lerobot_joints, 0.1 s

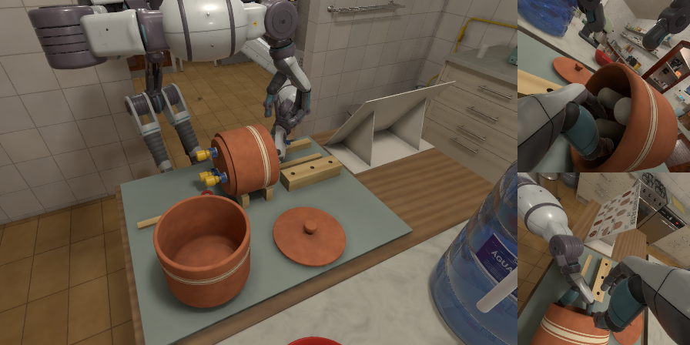R joints 126 27 -92 93 94 -77 4, 729 10 256, -11 -36 -93, 47 80 -37, 49, tips 21 25 153, 30 95 155, 6 95 154. L joints 68 40 -57 105 86 -34 51, 676 -66 87, -31 -87 -37, -95 28 14, 41, tips 20 -28 153, 30 -88 154, 5 -90 154. Torso joints 462. Base. Camera 1229 -544 656, -56 53 -64, 68 74 2
{"right_j1.pos": 125.5, "right_j2.pos": 27.4, "right_j3.pos": -92.3, "right_j4.pos": 92.7, "right_j5.pos": 93.7, "right_j6.pos": -77.1, "right_j7.pos": 3.8, "right_grip.pos": 41, "right_thumb_x.pos": 21.2, "right_thumb_y.pos": 25.5, "right_thumb_z.pos": 153.2, "right_index_x.pos": 29.6, "right_index_y.pos": 94.9, "right_index_z.pos": 154.9, "right_middle_x.pos": 5.6, "right_middle_y.pos": 94.7, "right_middle_z.pos": 154.3, "left_j1.pos": 67.6, "left_j2.pos": 40.3, "left_j3.pos": -57.0, "left_j4.pos": 104.9, "left_j5.pos": 86.5, "left_j6.pos": -33.6, "left_j7.pos": 50.5, "left_grip.pos": 34, "left_thumb_x.pos": 19.8, "left_thumb_y.pos": -27.5, "left_thumb_z.pos": 152.8, "left_index_x.pos": 29.5, "left_index_y.pos": -87.8, "left_index_z.pos": 154.2, "left_middle_x.pos": 5.2, "left_middle_y.pos": -90.1, "left_middle_z.pos": 154.3, "t1.pos": 461.7, "forward.pos": 0.0, "left.pos": 0.0, "turn_left.pos": 0.0}

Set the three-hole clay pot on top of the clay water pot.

{"right_j1.pos": 125.3, "right_j2.pos": 24.0, "right_j3.pos": -92.7, "right_j4.pos": 87.4, "right_j5.pos": 96.5, "right_j6.pos": -82.1, "right_j7.pos": -6.9, "right_grip.pos": 37, "right_thumb_x.pos": 21.3, "right_thumb_y.pos": 27.0, "right_thumb_z.pos": 153.1, "right_index_x.pos": 29.6, "right_index_y.pos": 90.4, "right_index_z.pos": 154.9, "right_middle_x.pos": 5.6, "right_middle_y.pos": 90.1, "right_middle_z.pos": 154.3, "left_j1.pos": 67.6, "left_j2.pos": 40.3, "left_j3.pos": -57.0, "left_j4.pos": 104.9, "left_j5.pos": 86.3, "left_j6.pos": -33.5, "left_j7.pos": 50.5, "left_grip.pos": 22, "left_thumb_x.pos": 22.4, "left_thumb_y.pos": -54.8, "left_thumb_z.pos": 145.8, "left_index_x.pos": 29.6, "left_index_y.pos": -70.6, "left_index_z.pos": 149.8, "left_middle_x.pos": 6.0, "left_middle_y.pos": -80.1, "left_middle_z.pos": 151.5, "t1.pos": 461.8, "forward.pos": -0.1, "left.pos": -0.1, "turn_left.pos": 0.0}
